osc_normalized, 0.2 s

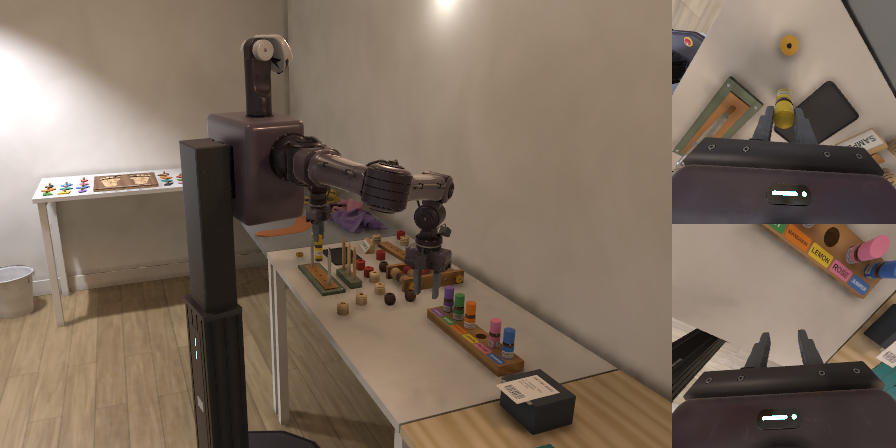R 333 -389 191, 0 0 -100, 41 -91 0, 40. L 462 386 96, 0 0 -100, 87 48 0, 28. Base. Camera -604 -1431 809, 51 81 -30, 85 -53 0

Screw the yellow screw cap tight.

[0.000, 0.000, 0.000, 0.000, 0.000, 0.000, 0.28, -0.004, 0.004, -0.013, 0.000, 0.000, 0.000, 1.00, 0.000, 0.000, 0.000]
